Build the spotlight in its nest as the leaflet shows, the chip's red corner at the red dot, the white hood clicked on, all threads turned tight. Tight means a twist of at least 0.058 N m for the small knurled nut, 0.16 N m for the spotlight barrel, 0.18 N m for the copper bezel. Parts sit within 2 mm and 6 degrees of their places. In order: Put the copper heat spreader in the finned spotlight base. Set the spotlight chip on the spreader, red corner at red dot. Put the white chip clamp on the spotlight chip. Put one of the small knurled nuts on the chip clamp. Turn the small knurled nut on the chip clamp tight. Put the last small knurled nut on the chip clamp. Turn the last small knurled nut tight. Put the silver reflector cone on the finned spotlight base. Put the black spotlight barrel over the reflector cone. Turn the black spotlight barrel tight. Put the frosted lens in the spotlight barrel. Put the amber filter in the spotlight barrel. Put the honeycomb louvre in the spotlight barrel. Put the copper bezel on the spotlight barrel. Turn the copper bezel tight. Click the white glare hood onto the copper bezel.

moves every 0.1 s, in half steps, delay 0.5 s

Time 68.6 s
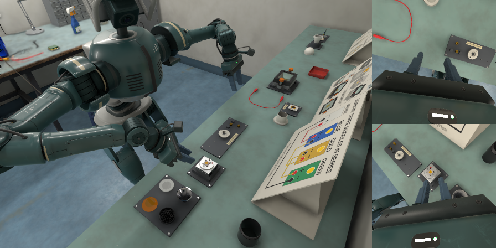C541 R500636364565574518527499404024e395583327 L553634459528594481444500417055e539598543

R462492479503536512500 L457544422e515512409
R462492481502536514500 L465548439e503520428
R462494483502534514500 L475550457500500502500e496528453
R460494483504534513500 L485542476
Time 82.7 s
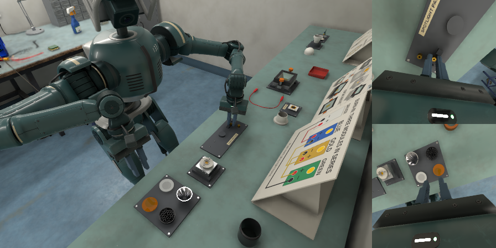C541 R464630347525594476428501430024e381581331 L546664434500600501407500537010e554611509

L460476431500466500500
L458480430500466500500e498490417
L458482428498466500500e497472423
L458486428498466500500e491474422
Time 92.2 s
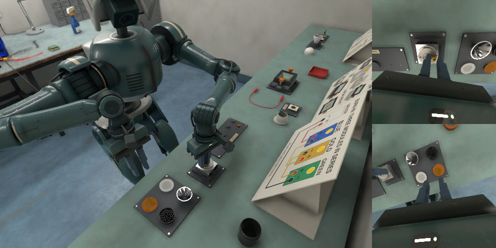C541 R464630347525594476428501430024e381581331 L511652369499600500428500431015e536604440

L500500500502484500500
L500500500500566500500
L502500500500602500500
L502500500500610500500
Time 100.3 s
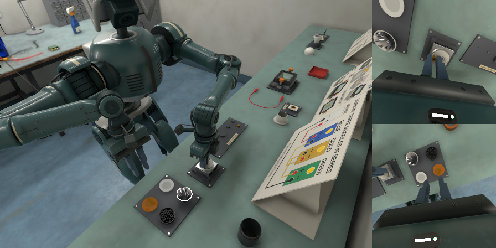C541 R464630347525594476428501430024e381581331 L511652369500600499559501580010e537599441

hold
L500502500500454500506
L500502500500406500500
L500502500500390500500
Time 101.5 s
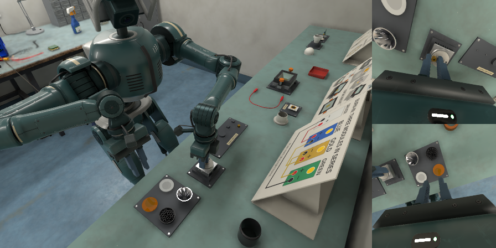C541 R464630347525594476428501430024e381581331 L511652369500600499537501593016e537599440

L498500500500392500500
L500500500500390500500
L500500500500390500500e498512500
L500500500500392500500
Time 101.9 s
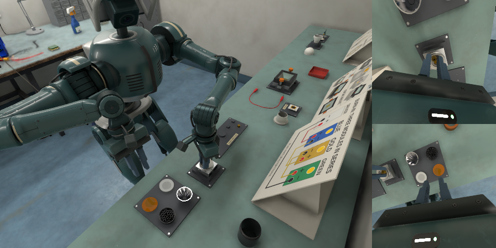C541 R464630347525594476428501430024e381581331 L511652369500600499455501589016e537600440

L500500500500392500500
L500500498500390500500
L500500500500390500500
L500500500502390500500
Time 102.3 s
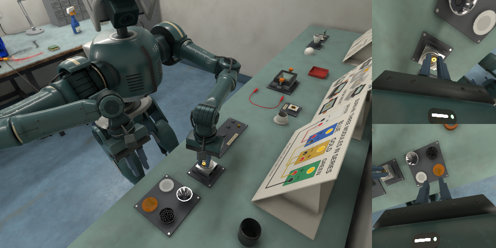C541 R464630347525594476428501430024e381581331 L511652369500600500404500527016e536601440

L500500500502390500500
L500500500500392500500
L500500500500392500500e496516500
L500500500500390500500
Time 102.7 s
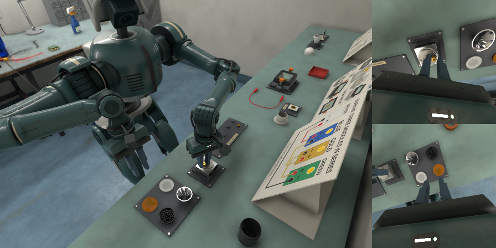C541 R464630347525594476428501430024e381581331 L511652369500600499415499448016e536604440

L500500500502406500491
L500500500500482500500
L500500500500564500500
L500502500500604500500
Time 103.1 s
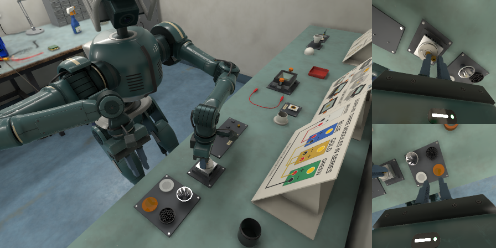C541 R464630347525594476428501430024e381581331 L511652369499600500481500402016e536605440

L500502500500610500500
L500502500498610500500
L500502500500610500500
L500502500500610500500
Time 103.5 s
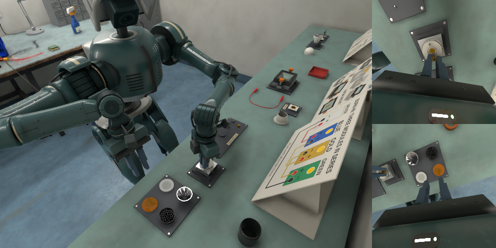C541 R464630347525594476428501430024e381581331 L511652369499600500535500406010e535607440

L500502500498608500500
L500502500498608500500
L500502500500610500500
L500502500500610500500
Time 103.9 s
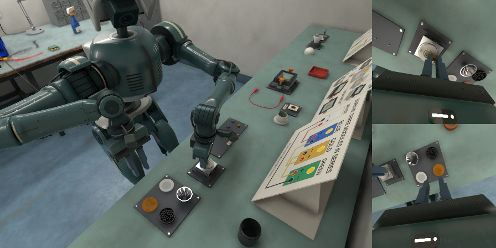C541 R464630347525594476428501430024e381581331 L511652369499600500456500410010e536605440

L500502500500610500500
L500502500500610500500e500500500
L500502500500610500500
L500502498500610500500
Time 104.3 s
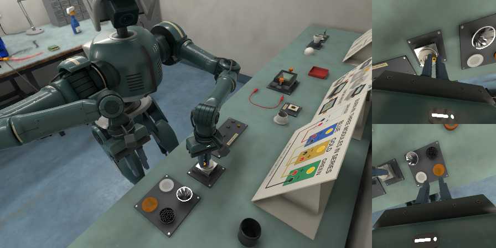C541 R464630347525594476428501430024e381581331 L511652369500600500404500471010e536602440

L498502500498608500500
L498502500498608500500
L498502500500610500500
L500502500500610500500
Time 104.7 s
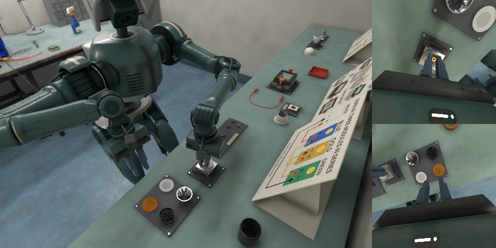C541 R464630347525594476428501430024e381581331 L511652369500600500415500552010e537601440

L500502500500610500500
L498502500500610500500
L498502500500610500500
L498502500500608500500
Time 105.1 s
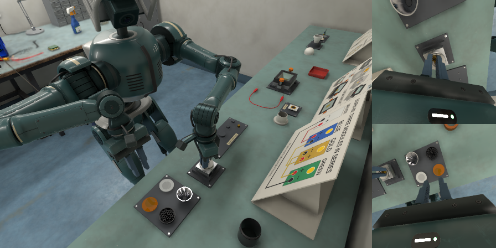C541 R464630347525594476428501430024e381581331 L511652369500600499480501598010e537600441

L500502500500602500500
L500502500500564500500
L500502500500522500500
hold
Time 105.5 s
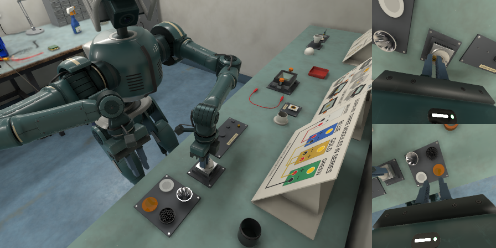C541 R464630347525594476428501430024e381581331 L511652369500600499560501580010e537598441

hold
L500502500500456500506
L500502500500414500500
L500500500500398500500
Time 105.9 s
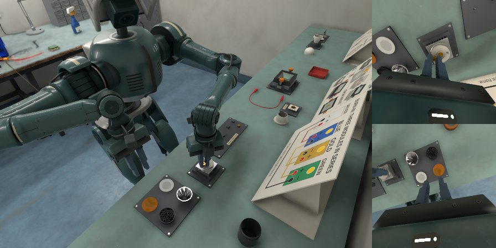C541 R464630347525594476428501430024e381581331 L511652369500600499597501524010e537597441

L500498498500398500500e498510500
L500500498500398500500
L500502500500398500500
L500500500500398500500
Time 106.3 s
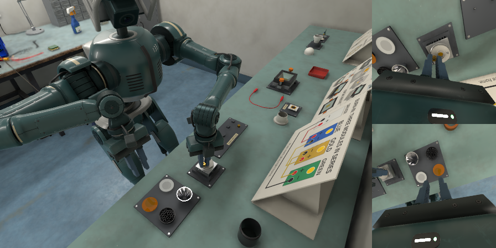C541 R464630347525594476428501430024e381581331 L511652369500600499594501535013e537598441

L500498500500400502500
L500500500500400502500
L500500500502398500500
L500500500502398500500
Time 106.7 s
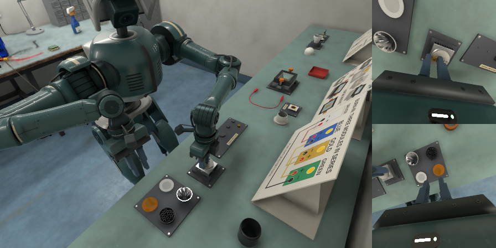C541 R464630347525594476428501430024e381580331 L511653369500600499543501590016e537599440

L500500500500400500500
L500500500500400500500
L500500500500400500500
L500500500500398500500
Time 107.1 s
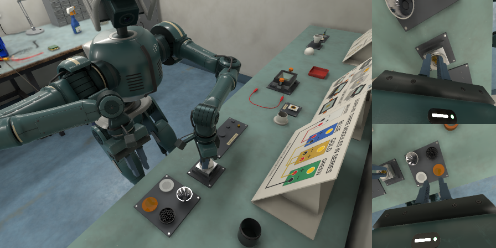C541 R464630347525594476428501430024e381581331 L511653369500600499468501595016e537600440

L500500500500398500500
L500500500500400500500e496516498
L500500500502400500500
L500500500502398500500
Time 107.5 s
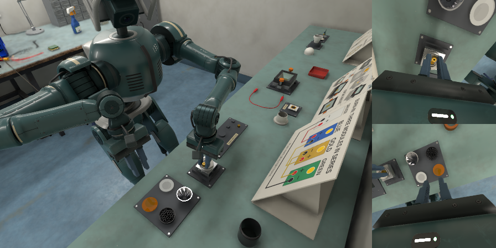C541 R464630347525594476428501430024e381581331 L511653369500600500411500546016e536601440

L500500500500398500500
L500500500500400498500
L500500500500400498500
L498500500500400500500
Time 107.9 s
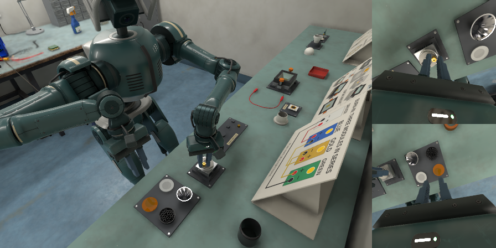C541 R464630347525594476428501430024e381581331 L511652369500600500404500471016e536603440

L500500500500398502500
L502500500500398502500
L502500500502414500491
L500500500502488500500
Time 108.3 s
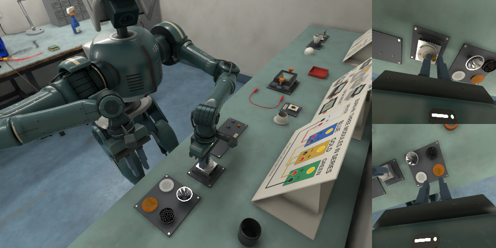C541 R464630347525594476428501430024e381581331 L511652369500600500451500413016e536605440

L498500500500566500500
L500500500498604500500
L500500500498610500500
L500502500500610500500
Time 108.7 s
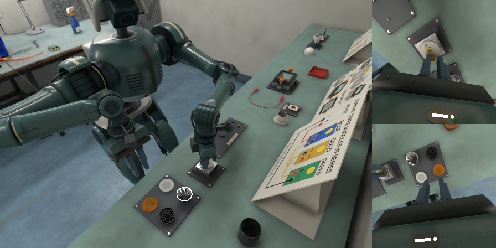C541 R464630347525594476428501430024e381581331 L511652369499600499526500403016e535607440

L500502498500610500500
L500502498498610500500
L500502498498610500500
L500502498500610500500
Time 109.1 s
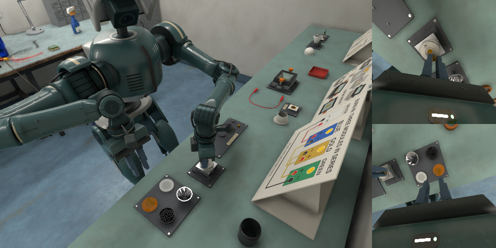C541 R464630347525594476428501430024e381581331 L511652369499600500497500400010e535606440

L500502498500608500500
L500502498498608500500
L500502498498610500500
L500502498498610500500e502502502
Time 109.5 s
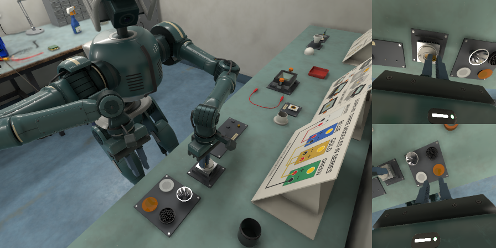C541 R464630347525594476429501430024e381581331 L511652369499600500424500435010e536603440

L500502498498610500500
L500502498500610500500
L498502498500610500500
L498502498498610500500
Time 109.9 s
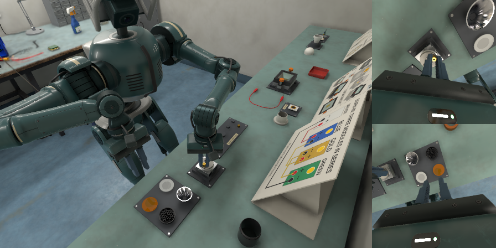C541 R464630347525594476428501430024e381581331 L511652369500600500401500512010e536601440

L498502498498610500500
L498502500500608500500
L498502500500608500500
L498502500500610500500
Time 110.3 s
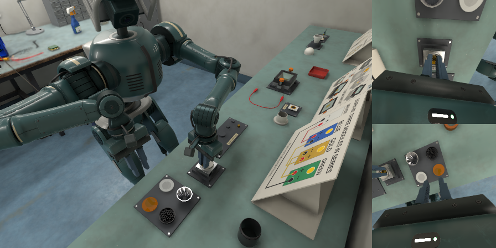C541 R464630347525594476428501430024e381581331 L511653369500600500442500582010e536601440

L498502500500610500500
L498502500500610500500
L498502500500602500500
L498502500500564500500
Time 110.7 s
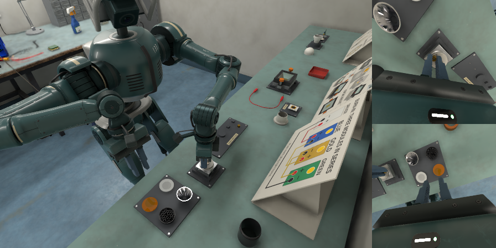C541 R464630347525594476428501430024e381581331 L511653369500600499521501598010e537599440

hold
hold
hold
L500500500500500500500
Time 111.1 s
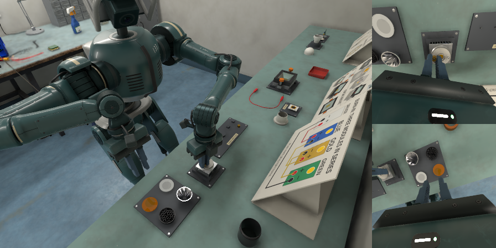C541 R464630347525594476428501430024e381581331 L511653369500600499587501550010e537598440

hold
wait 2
L500500500500452500506
L500502500502406502500
L500502500502392502500
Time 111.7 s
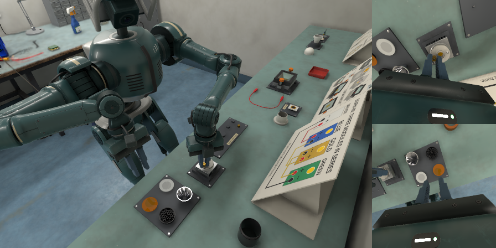C541 R464630347525594476428501430024e381581331 L511653369500600499597500523010e537597440

L500500500500392500500
L500500500500392498500
L500500500500390500500
L500500500500390500500
L500500500500390500500
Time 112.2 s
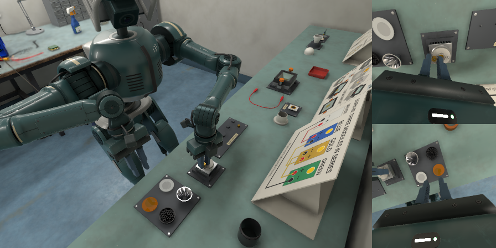C541 R464630347525594476428501430024e381581331 L511653369499600499577501563016e537598440

L500500500500390500500
L500500500500392500500
L500500500500392500500
L500500500500390500500
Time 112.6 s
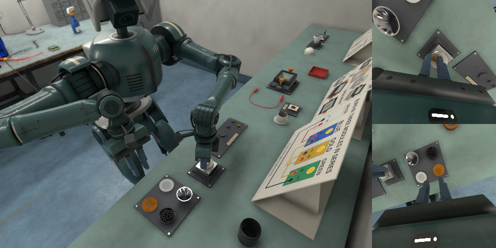C541 R464630347525594476428501430024e381581331 L511653369500600499506501600016e537598440

L500500500500390500500
L500500500500392500500
L500500500500392500500e498512500
L500500500500390500500
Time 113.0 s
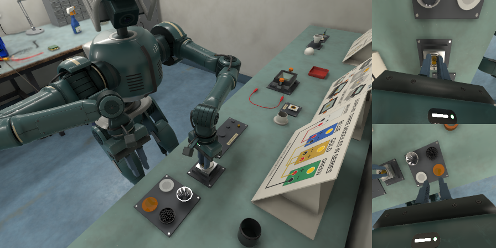C541 R464630347525594476428501430024e381581331 L511653369501600499430501572016e537599440

L500500500500390500500
L500500500500392500500
L498500500500392500500
L500500500500390500500
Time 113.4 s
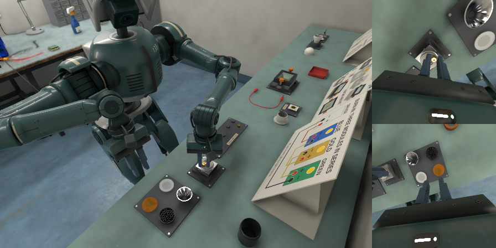C541 R464630347525594476428501430024e381581331 L511653369500600500400500497016e536600440

L500500500500390500500
L500500500500392502500
L500500500500392502500
L500500500502406500491
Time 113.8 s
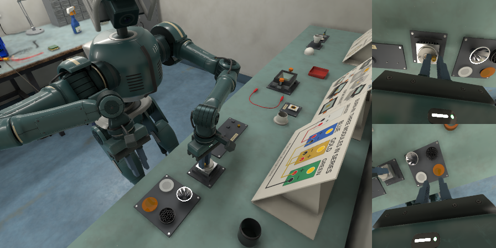C541 R464630347525594476428501430024e381581331 L511653369500600500435500424016e536602440

L500500500502482500500
L500500500500564500500
L500500500498602500500
L500500500498610500500
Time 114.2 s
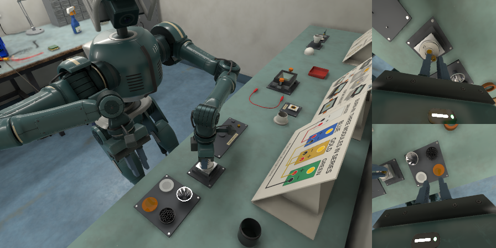C541 R464630347525594476428501430024e381581331 L511653369499600499512499401016e536604440

L500500498500610500500
L500502498500610500500
L500502498498610500500
L500502498498610500500
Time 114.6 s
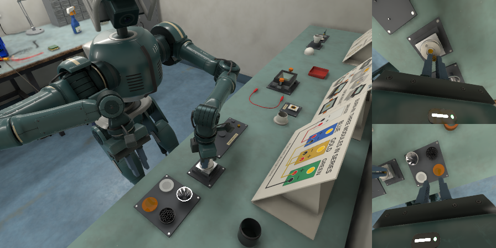C541 R464630347525594476428501430024e381581331 L511653369499600500507500400010e536604440

L500502498498610500500e500502500
L500502498498610500500
L500502498498608500500
L500502498498608500500
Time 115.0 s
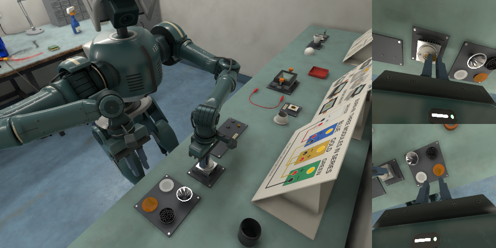C541 R464630347525594476428501430024e381581331 L511653369499600501431500428010e536602440

L500502498500610500500
L500502498500610500500
L500502498498610500500
L500502498498610500500
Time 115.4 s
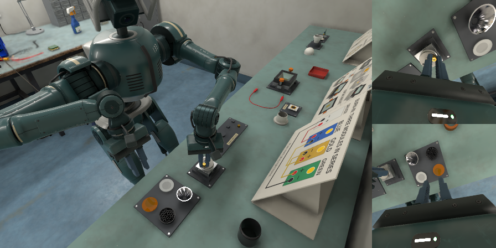C541 R464630347525594476429501430024e381581331 L511653369500600500400500503010e536601440

L500502498500610500500
L500502500500610500500
L500502500498610500504
L500500498500610500500
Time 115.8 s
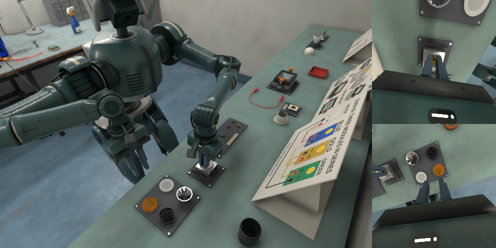C541 R464630347525594476428501430024e381581331 L511653369500600500435500576010e536599440

L502500498500608500500
L500500498498608500500
L500500498498610500500
L500500498500604500500
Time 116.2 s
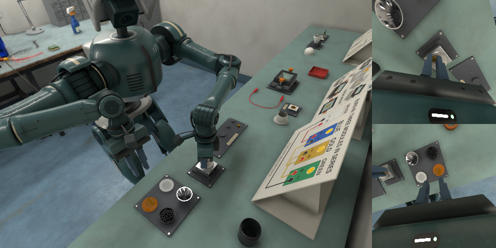C541 R464630347525594476428501430024e381581331 L511653369500600499512501599011e537598440

L500500498500564500500
L498500498498522500500
hold
hold
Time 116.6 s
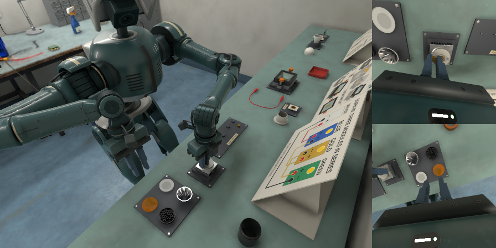C541 R464630347525594476428501430024e381581331 L511653369500600499581501558010e537597440

L498500500500520500500
L500500500500538500500
L498500498500528500500
hold
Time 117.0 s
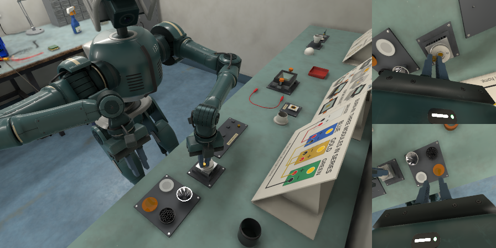C541 R464630347525594476428501430024e381581331 L511653369500600499597501523010e537597440

L498500498500502502500
hold
hold
L500502500500520500500
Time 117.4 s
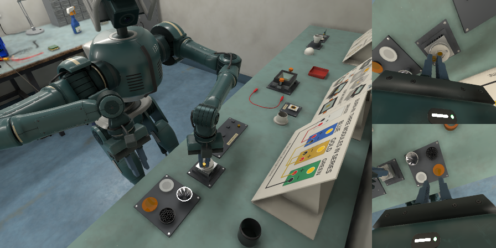C541 R464630347525594476428501430024e381581331 L511653369500600499600500506010e537597440

L500502500500538500500
L498500498498528500500
hold
hold
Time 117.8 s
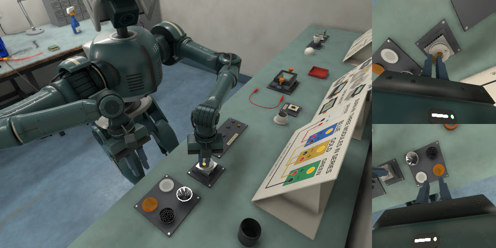C541 R464630347525594476428501430024e381581331 L511653369499600499600501503010e537597440

L500500498500454500510
L500500498500408502506
L500502500500392502500
L500502502500390500500e500510500
